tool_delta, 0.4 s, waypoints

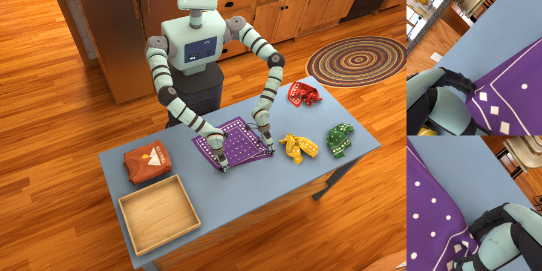R 127 1240 668, -10 98 17, 50 20 -84, 40, tips 13 13 105, 18 65 105, 3 66 105. L 370 1246 783, 1 100 0, -58 1 82, 79, tips 13 7 104, 18 -83 105, 4 -87 105. Base. Camera 2098, 2 82 57, 100 -3 0

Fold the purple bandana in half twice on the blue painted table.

R499500503501500500500t500500500i501501501m500500500 L501496503499501501501t500504499i500492498m499492500 B500500500
